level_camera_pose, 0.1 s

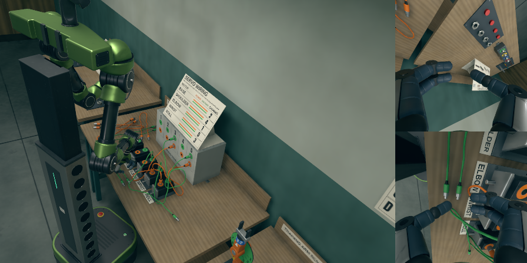R -280 1273 1280, 10 99 9, 66 -14 74, 30, tips 0 -24 129, 12 23 130, -12 23 130. L -503 1015 1954, -14 85 51, -93 -29 23, 30, tips 0 24 129, 12 -23 131, -12 -23 131. Base. Camera 1359, 7 59 81, 99 -11 0
R430818570510599509566486574030t500500500i500500500m500500500 L374754738486585551407471523030t500500500i500500500m500500500 B500500500

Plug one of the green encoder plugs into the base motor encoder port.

R432825569510599494582495558030i500501500 L374754739486585551407471523030
